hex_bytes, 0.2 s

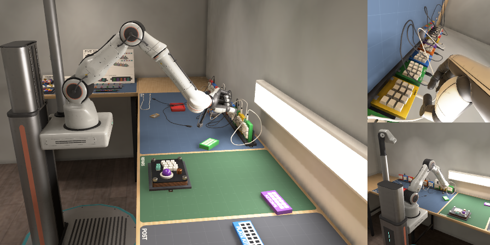R 273 526 1623, 94 29 19, -20 -1 98, 4, tips 25 49 155, 25 86 157, 9 62 105, -14 57 94, -30 55 85. Base. Camera 659, 0 35 94, 100 -1 0

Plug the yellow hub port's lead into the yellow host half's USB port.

7DA7FD783800800800F9F800800800800800800800800800800800800800800800800800800
